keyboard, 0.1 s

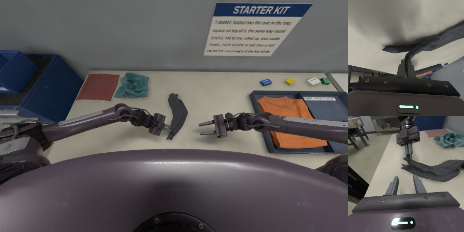R 150 597 222, -90 44 -1, -1 0 100, 40. L -24 644 241, 70 72 0, 30 -30 90, 4. Base. Head 0 63. Camera 713, 0 89 45, 100 0 0

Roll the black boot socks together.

L> a1 f4 s5 i3 e3 j1 z2
